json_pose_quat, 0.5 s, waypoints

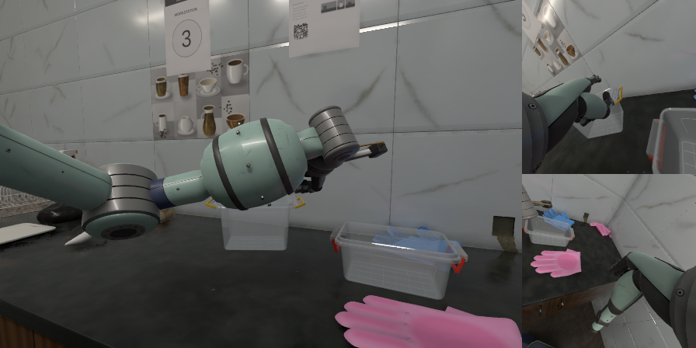R 447 77 1151, 0 0 -100, 100 0 0, 96, tips 15 -12 123, 21 106 124, 4 106 125, -13 107 122. L 591 515 1005, 19 37 -91, -11 -91 -40, 0, tips 33 -78 95, 27 -143 97, 5 -41 64, -10 -38 59. Camera 298 60 1117, 38 92 -9, 93 -38 -1
{"right": {"position": [0.447, 0.077, 1.151], "rotation": [0.001, 0.707, 0.707, 0.000], "gripper": 0.096, "thumb": [0.015, -0.012, 0.123], "index": [0.021, 0.106, 0.124], "middle": [0.004, 0.106, 0.125], "ring": [-0.013, 0.107, 0.122]}, "left": {"position": [0.591, 0.515, 1.005], "rotation": [0.197, -0.974, 0.075, -0.083], "gripper": 0.000, "thumb": [0.033, -0.078, 0.095], "index": [0.027, -0.143, 0.097], "middle": [0.005, -0.041, 0.064], "ring": [-0.010, -0.038, 0.059]}}

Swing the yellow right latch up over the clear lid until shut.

{"left": {"position": [0.603, 0.617, 1.044], "rotation": [0.136, -0.955, -0.171, -0.201], "index": [0.027, -0.144, 0.097]}}
